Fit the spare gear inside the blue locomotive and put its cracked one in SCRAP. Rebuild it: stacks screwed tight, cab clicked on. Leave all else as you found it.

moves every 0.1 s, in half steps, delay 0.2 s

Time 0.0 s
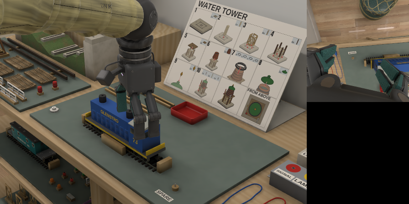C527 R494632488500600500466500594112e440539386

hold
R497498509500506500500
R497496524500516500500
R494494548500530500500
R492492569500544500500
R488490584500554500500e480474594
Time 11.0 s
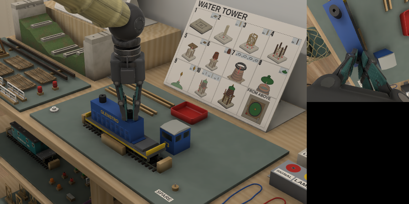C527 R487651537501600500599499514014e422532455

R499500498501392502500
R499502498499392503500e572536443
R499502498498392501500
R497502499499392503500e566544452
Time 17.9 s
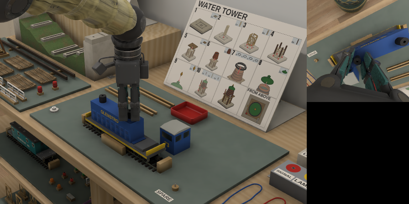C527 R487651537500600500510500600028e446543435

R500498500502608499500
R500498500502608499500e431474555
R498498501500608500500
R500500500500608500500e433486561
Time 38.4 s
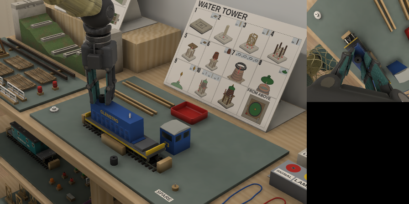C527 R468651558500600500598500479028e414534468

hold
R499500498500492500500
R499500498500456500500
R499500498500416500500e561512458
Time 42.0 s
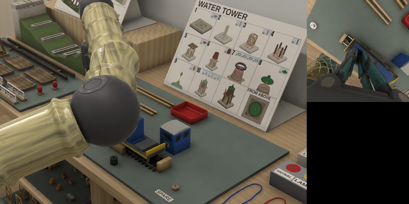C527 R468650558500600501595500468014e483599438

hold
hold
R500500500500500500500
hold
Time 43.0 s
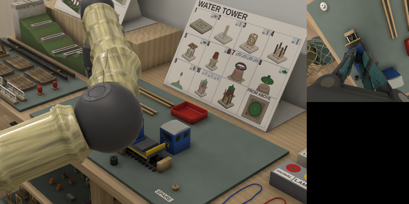C527 R468650558500600501600500498028e484602439

R498500501499510498500
R498500501500548500500e496488501
R498500501500584500500
R498500501500600500500e492474498
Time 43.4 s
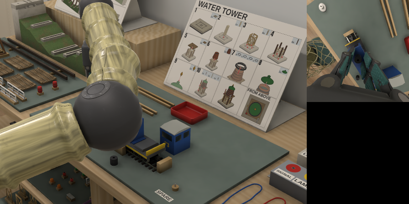C527 R468650558501600500600499490028e484601439

R498500501500602500500
R500502500500604500500e489470498
R500500500502606499500e488468496
R500498500502608499500e486466497
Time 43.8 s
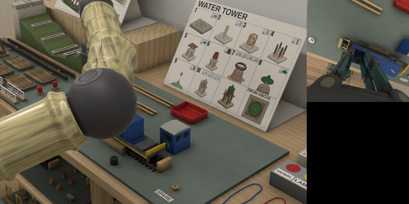C527 R468650558500600500567499426028e482595439

R500498500500608500500
R500498500500608500500e483462500
R498500501500608500500
R499500498502608499500e481462501
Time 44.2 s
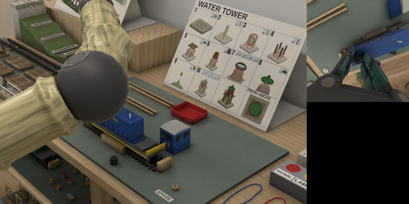C527 R468650558500600500493500400028e479587438

R500498500501608497500
R500498500500608500500e476458504
R500498500500608500500e476460504
R500500500500608500500
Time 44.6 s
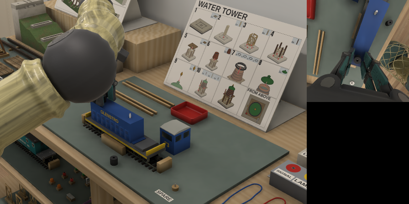C527 R468650558501600500423500436028e474578439

R498500501500608500500e469454507
R498498501502608499500e467456508
R500500500500608500500
R499500498500608500500e460452513
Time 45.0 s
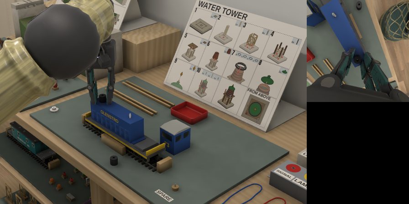C527 R468650558500600500401500512028e468569440

R498498501499608498500e459454514
R500498500499608498500
R500500500502608499500e450452520
R500498500502606499500
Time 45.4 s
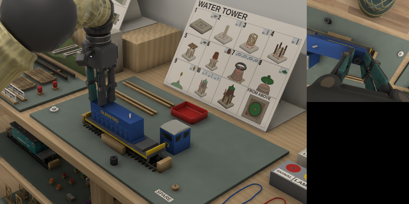C527 R468651558500600499440501580028e460559443

R500500500500606500500e447456525
R500498500500608500500
R498498501502608499500e438458531
R498498501502608499500
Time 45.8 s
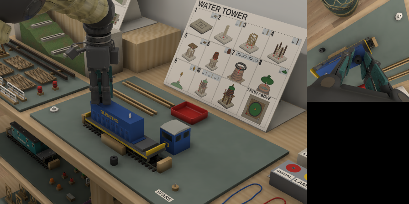C527 R468651558500600500517500599028e448549448

R500500500500608500500e431464538
R500500500500608500500
R500498500500606500500e428472543
R499498498499606498500e428478543
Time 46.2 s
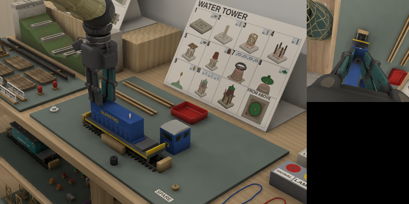C527 R467651558500600500583500556028e434540455

R500498500499602498500
R498500501500568500500
hold
hold
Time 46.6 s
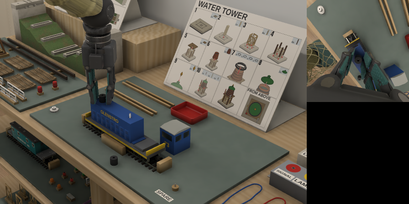C527 R468651558500600500599500483028e418535465

R502500499
R498498501500500500472
hold
R500500500
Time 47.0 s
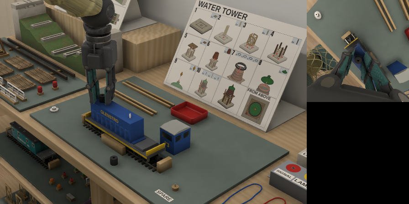C527 R468651558500600500598500479028e416534467

hold
R498500501500494500500
R497500499500458500500e531504478
R497502499500418500500
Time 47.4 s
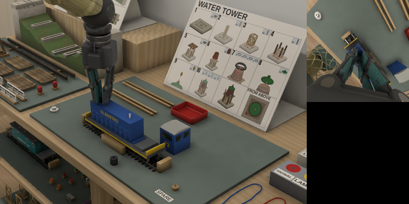C527 R468651558500600500598500479014e416534467

R499502498500396500500e576520452
R500502500500392500500
R500502500499390503500e582534453
R498502501499390503500
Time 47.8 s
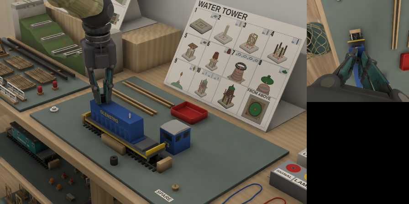C527 R468650558501600500593499538014e425536460

R497502499499390503500e577542456
R497502499499390503500
R499502498499392503500e571550465
R499502498499392503500
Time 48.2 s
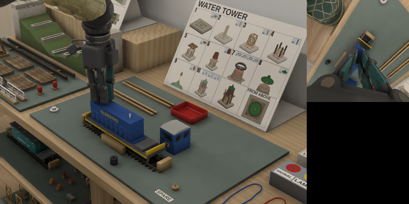C527 R468650558501600500536500593014e441543452

R499502498499390503500e565554474
R497502499497390502500
R497502499497390502500e555556481
R497502499498390501500
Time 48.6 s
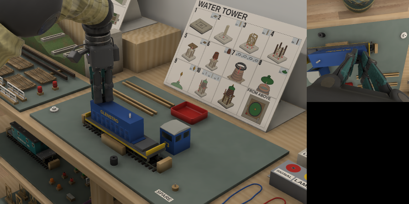C527 R468650558501600500458500591014e454553445

R500502500499392503500e547556484
R500502500499392503500
R499502498499390503500e541554489
R499502498498390501500e540556491
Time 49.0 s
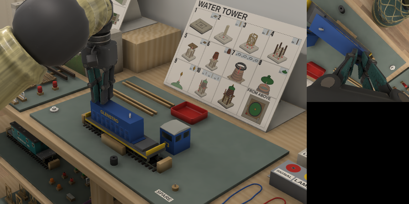C527 R468650558501600500405501532014e464564441

R500502500498392501500
R498502501498392501500e529548497
R498502501497390502500
R500502500497390502500e526548499
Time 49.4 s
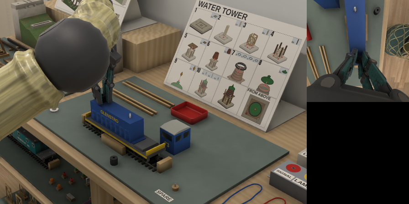C527 R468650558501600500411501454014e472574439

R500502500498392501500e526548499
R499502498498392501500e523546498
R500502500498392501500
R500502500498392501500e517540503
